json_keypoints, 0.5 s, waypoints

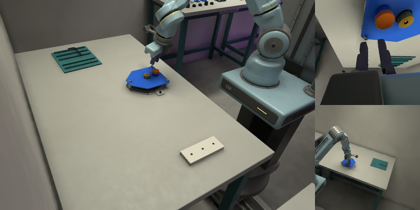R 448 -234 83, 9 -23 -97, 92 40 -1, 18. Base. Camera 924 501 543, -44 -65 -62, -85 52 6
{"arm": {"points": [437.6, -206.0, 199.5, 430.8, -241.7, 83.5, 466.1, -226.3, 83.1]}, "base": [0.0, 0.0, 0.000]}

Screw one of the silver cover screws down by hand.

{"arm": {"points": [445.4, -261.8, 172.2, 429.9, -272.4, 52.1, 460.7, -249.4, 52.3]}}
